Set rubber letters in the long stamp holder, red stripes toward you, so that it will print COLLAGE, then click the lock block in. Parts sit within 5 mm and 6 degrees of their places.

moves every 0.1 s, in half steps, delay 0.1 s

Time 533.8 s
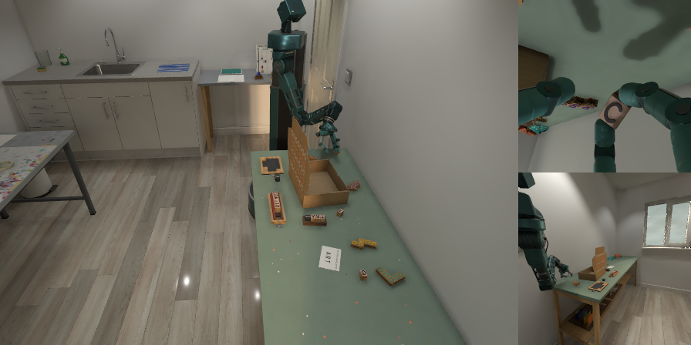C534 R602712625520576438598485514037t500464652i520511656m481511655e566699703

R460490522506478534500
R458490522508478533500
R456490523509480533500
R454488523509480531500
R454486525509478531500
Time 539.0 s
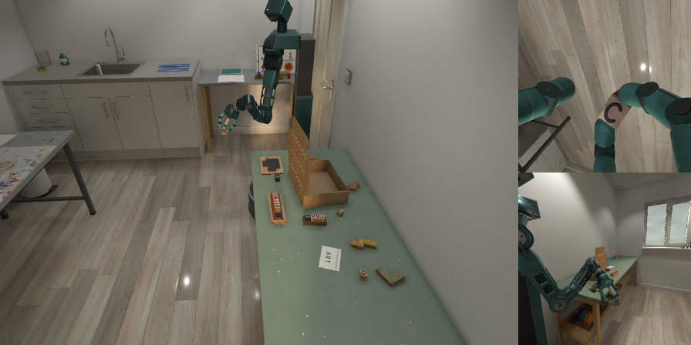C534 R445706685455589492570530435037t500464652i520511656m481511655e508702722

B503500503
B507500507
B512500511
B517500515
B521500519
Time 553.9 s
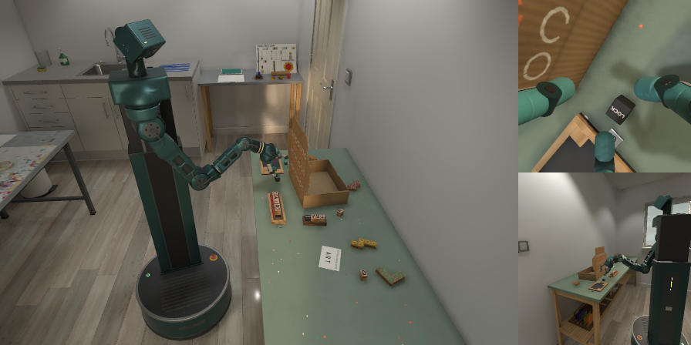C534 R523711574549587507414549487056t500464652i531518653m469518653e428698538

R499520528500496502500t500505500i495497499m505497499
R499534532500494502500m505497500
R499544526500494502500t500502500i499500500m501500500
R497546514t500504499i494497499m506497499
R498536504500498500500t500502500i499499500m501500500
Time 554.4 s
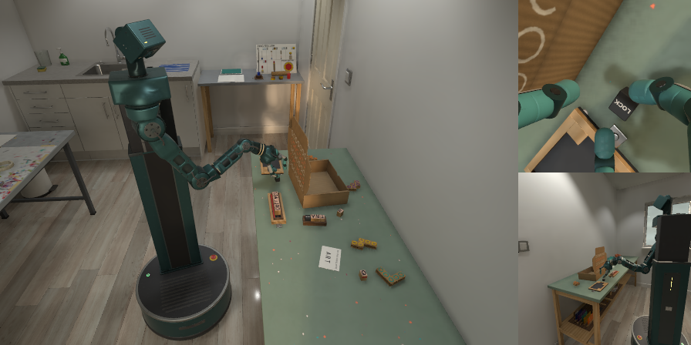C534 R523717580547588509414548484047t500468652i527516652m473516652e427698539

R500526498t500505499i493496498m507496498
R500516498t500500501i501501501m499501501
R500508500
hold
Rt500499500
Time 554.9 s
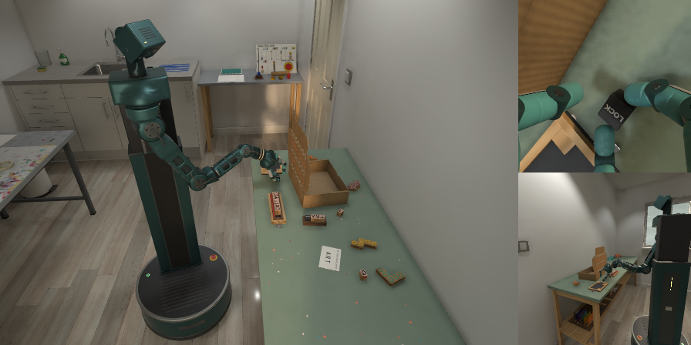C534 R523723580547588509414548483041t500471652i525514652m476514652e426699539

hold
Ri495497501m505497501
hold
hold
Ri495497501m505497501
Ri495497500m505497500
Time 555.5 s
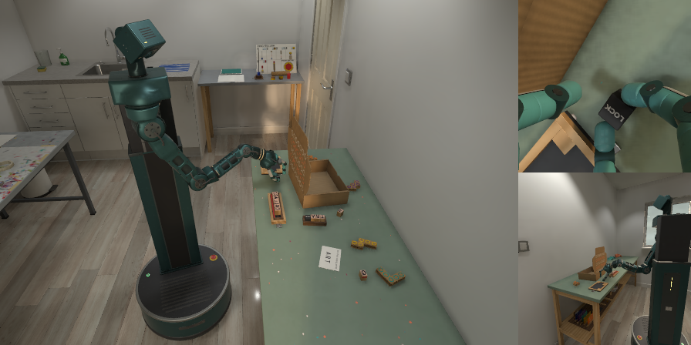C534 R523723580547588509414548483036t500470652i521512654m479512654e426699539

Ri494497500m506497500
Ri493496499m507496499
Rm507496498
Ri493496498m507496498
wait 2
R500496500
R498490498
R492480497500504500500
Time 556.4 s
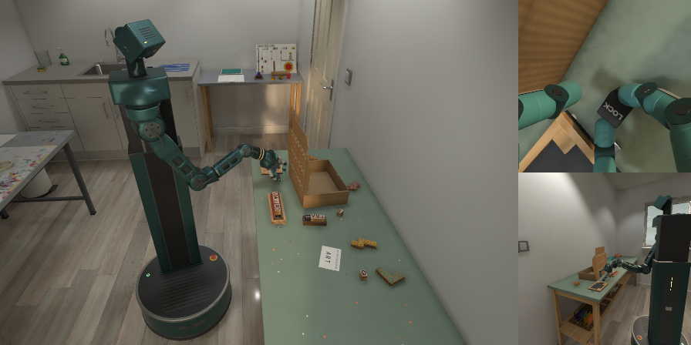C534 R523723580547588509414548483033t500470652i519511656m481511656e426699539

R481472490502508500500
R458466478502514498500
R438466464502520498500
R421470454502524498500
R414472443502528498500
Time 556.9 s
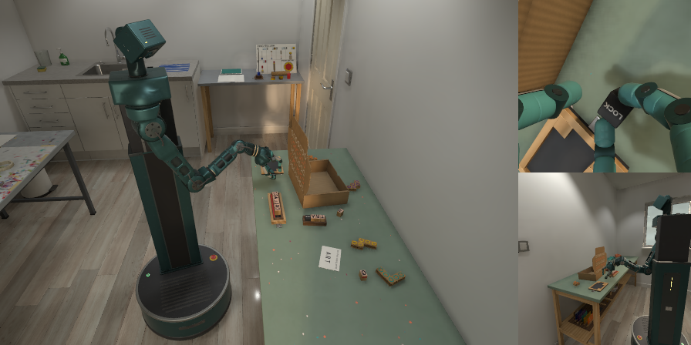C534 R515716576549587506413549492033t500470652i519511656m481511656e421701537

R413476435502532500500
R416478430502534500500
R420482426504536498500
R426484423504538498500
R434486422502540498500
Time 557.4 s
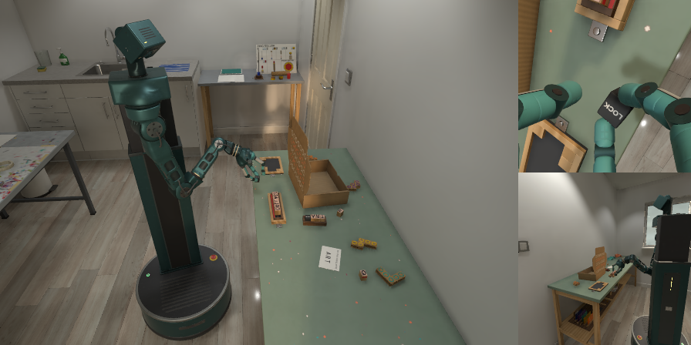C534 R494710559551586495416551517033t500470652i519511656m481511656e407706530

R446488423502540500500
R458492426502540500500
R468492427504540498500
R479494430504540498500
R489494433502540498500
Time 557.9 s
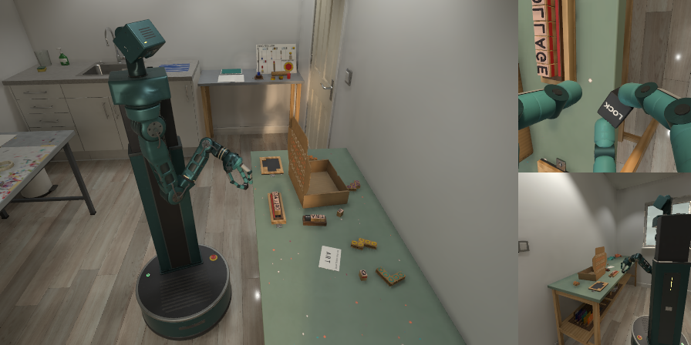C534 R480707540549585481428552546033t500470652i519511656m481511656e400707525

R503496435502540498500
R514498438502540498500
R524500441504540498500
R535500446504538498500
R545502449502538498500
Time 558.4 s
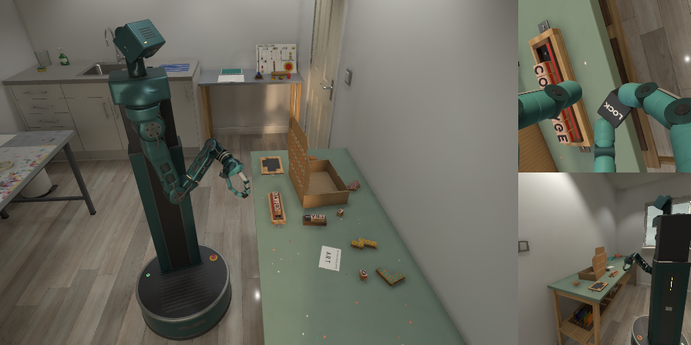C534 R481706523541585468449551570033t500470652i519511656m481511656e405707526

R555504452502538498500
R566504455504540496500
R576506458504538496500
R584510461504538498500
R589512465504538498500
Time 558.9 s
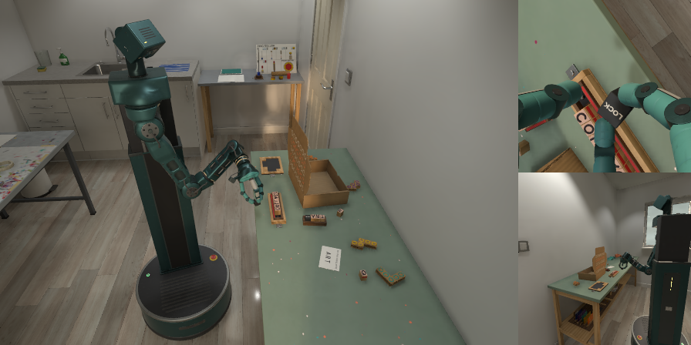C534 R496707510531585458477549584033t500470652i519511656m481511656e422702530

R586512473502534496500
R574514480502528496500
R551514487502520498500
R529510491502514498500
R512506497502506500500
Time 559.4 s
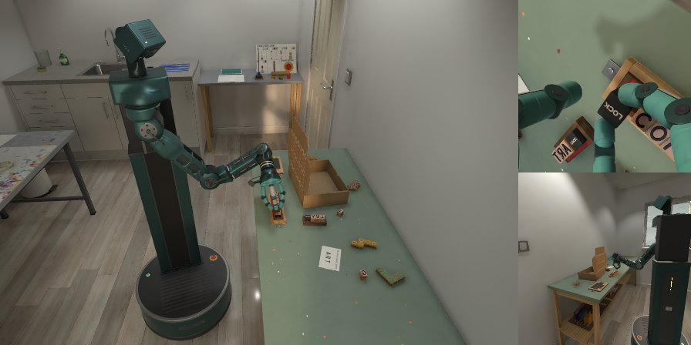C534 R515710503520586453503548588033t500470652i519511656m481511656e443690531

hold
R500500500
hold
R500502500
R498508504
R499516506498498500500
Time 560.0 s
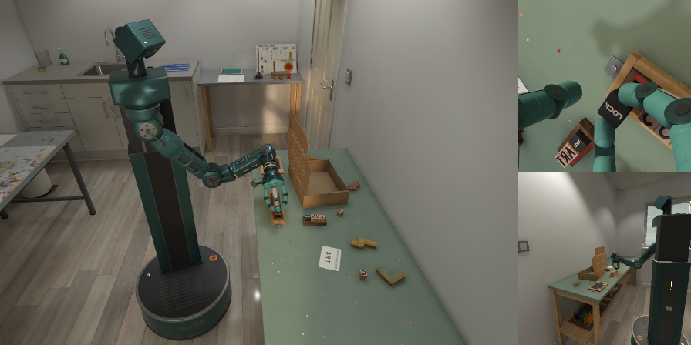C534 R517711503519586453505547588033t500470652i519511656m481511656e445689531

R499522506
R500524502498500502500
R500518502
R500510502
R500506502
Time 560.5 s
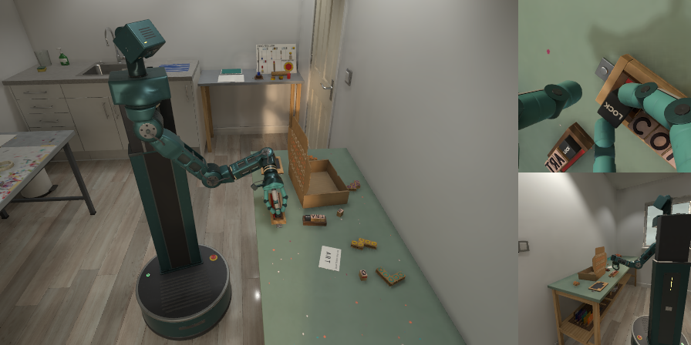C534 R517716504518586452504548587033t500470652i519511656m481511656e445689531

R498506502
R498506500
R498506500
R498504500500500502500
R498502500500500504500
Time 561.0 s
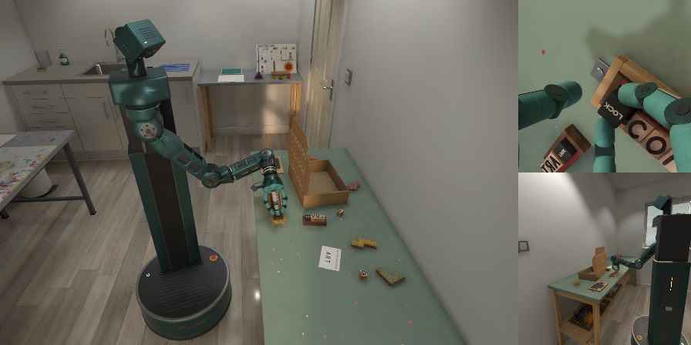C534 R516718504518586452504548587033t500470652i519511656m481511656e444690531

R500502500499500512500
R504502500498500522500
R508504499499500524500
R508506499498500522500
R506506499499500514500
